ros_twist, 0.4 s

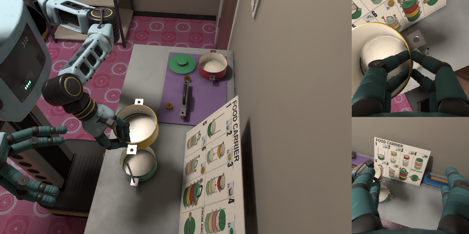R 371 -346 453, 87 17 -46, 25 -96 12, 112, tips 19 -66 131, 19 66 131, -19 66 131, -19 -66 131. L 429 -180 249, 49 -8 -87, -44 -88 -17, 0, tips 18 6 129, 19 -6 130, -19 -7 131, -19 6 130. Base. Camera 616 -524 916, -5 55 -83, 100 10 0

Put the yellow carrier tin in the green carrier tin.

right_twist: {linear: {x: 0.001, y: 0.001, z: 0.000}, angular: {x: 0.00, y: 0.00, z: 0.00}}
right_gripper: {position: 0.112}
right_thumb: {thumb_x: 0.000, thumb_y: 0.000, thumb_z: 0.000}
right_index: {index_x: 0.000, index_y: 0.000, index_z: 0.000}
right_middle: {middle_x: 0.000, middle_y: 0.000, middle_z: 0.000}
right_ring: {ring_x: 0.000, ring_y: 0.000, ring_z: 0.000}
left_twist: {linear: {x: -0.013, y: -0.022, z: -0.004}, angular: {x: 0.01, y: 0.00, z: 0.01}}
left_gripper: {position: 0.000}
left_thumb: {thumb_x: 0.000, thumb_y: 0.000, thumb_z: 0.000}
left_index: {index_x: 0.000, index_y: 0.000, index_z: 0.000}
left_middle: {middle_x: 0.000, middle_y: 0.000, middle_z: 0.000}
left_ring: {ring_x: 0.000, ring_y: 0.000, ring_z: 0.000}
cmd_vel: {linear: {x: 0.000, y: 0.000}, angular: {z: 0.000}}
